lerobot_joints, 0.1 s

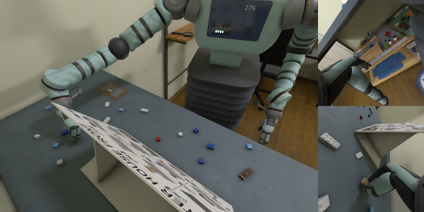R joints 42 48 -9 51 105 -83 -65, 592 -440 825, 25 -12 -96, 41 91 -1, 4, tips 12 27 104, 13 50 106, 6 37 55. L joints -41 19 -17 119 2 -37 31, 175 251 641, -1 0 -100, -100 0 1, 81, tips 13 10 103, 18 -89 104, 3 -90 105. Torso joints 243. Base. Camera 777 -2 1286, -66 -31 -68, -40 92 -4
{"right_j1.pos": 42.1, "right_j2.pos": 48.4, "right_j3.pos": -8.6, "right_j4.pos": 51.0, "right_j5.pos": 105.3, "right_j6.pos": -82.7, "right_j7.pos": -64.6, "right_grip.pos": 5, "right_thumb_x.pos": 12.5, "right_thumb_y.pos": 27.2, "right_thumb_z.pos": 104.3, "right_index_x.pos": 13.0, "right_index_y.pos": 50.3, "right_index_z.pos": 105.6, "right_middle_x.pos": 5.6, "right_middle_y.pos": 37.4, "right_middle_z.pos": 55.0, "left_j1.pos": -41.2, "left_j2.pos": 19.3, "left_j3.pos": -16.5, "left_j4.pos": 118.6, "left_j5.pos": 1.8, "left_j6.pos": -36.9, "left_j7.pos": 31.2, "left_grip.pos": 100, "left_thumb_x.pos": 12.7, "left_thumb_y.pos": 10.3, "left_thumb_z.pos": 103.3, "left_index_x.pos": 17.8, "left_index_y.pos": -89.0, "left_index_z.pos": 104.3, "left_middle_x.pos": 3.5, "left_middle_y.pos": -89.5, "left_middle_z.pos": 105.3, "t1.pos": 243.2, "forward.pos": 0.0, "left.pos": 0.0, "turn_left.pos": 0.0}

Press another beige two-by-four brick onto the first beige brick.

{"right_j1.pos": 29.2, "right_j2.pos": 53.7, "right_j3.pos": -6.8, "right_j4.pos": 70.5, "right_j5.pos": 100.5, "right_j6.pos": -74.6, "right_j7.pos": -48.9, "right_grip.pos": 0, "right_thumb_x.pos": 13.8, "right_thumb_y.pos": 41.2, "right_thumb_z.pos": 99.8, "right_index_x.pos": 15.1, "right_index_y.pos": 36.9, "right_index_z.pos": 100.9, "right_middle_x.pos": 5.6, "right_middle_y.pos": 37.3, "right_middle_z.pos": 53.0, "left_j1.pos": -41.2, "left_j2.pos": 19.3, "left_j3.pos": -16.5, "left_j4.pos": 118.6, "left_j5.pos": 1.8, "left_j6.pos": -36.9, "left_j7.pos": 31.2, "left_grip.pos": 100, "left_thumb_x.pos": 12.7, "left_thumb_y.pos": 10.3, "left_thumb_z.pos": 103.3, "left_index_x.pos": 17.8, "left_index_y.pos": -89.0, "left_index_z.pos": 104.3, "left_middle_x.pos": 3.5, "left_middle_y.pos": -89.5, "left_middle_z.pos": 105.3, "t1.pos": 243.1, "forward.pos": 0.0, "left.pos": 0.0, "turn_left.pos": 0.0}
